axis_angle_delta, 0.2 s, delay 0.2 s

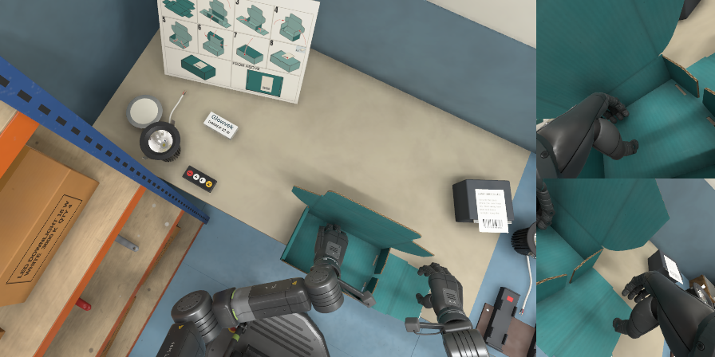R 505 -184 810, 2 3 -100, 97 26 3, 45, tips 15 16 124, 21 76 125, 4 77 125, -13 77 122, -27 79 109. L 476 62 795, 0 0 -100, -100 -10 0, 47, tips 15 -16 125, 21 -79 125, 4 -78 125, -12 -79 122, -27 -81 109. Base. Camera 367 205 1762, 20 10 -97, 48 -88 1

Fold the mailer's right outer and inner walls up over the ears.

right position: -6.3 -2.9 1.4; rotation: 0.49 -0.75 0.45 23.7; gripper: 4.9; thumb: 0.0 -0.2 0.0; index: 0.0 0.3 0.0; middle: 0.0 0.2 0.0; ring: 0.0 0.2 0.0; little: 0.0 0.2 0.0
left position: -0.1 -0.1 0.1; rotation: 0.72 -0.69 0.01 0.2; gripper: 4.8; thumb: 0.0 0.0 0.0; index: 0.0 0.0 0.0; middle: 0.0 0.0 0.0; ring: 0.0 0.0 0.0
base: 0.0 0.0 0.0
